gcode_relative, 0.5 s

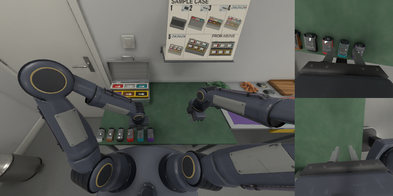R 319 -262 157, 0 0 -100, -100 0 0, 30. L 287 49 76, 0 0 -100, 12 -99 0, 56. Base. Head 0 52. Camera 47 -1 706, 61 0 -79, 0 -100 0

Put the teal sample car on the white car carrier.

T1 G91 G1 X0.3 Y-0.2 Z-0.2
T2 G91 G1 X-20.8 Y-1.4 Z-26.2 A0.1 B0.2 C-5.3 S56.1
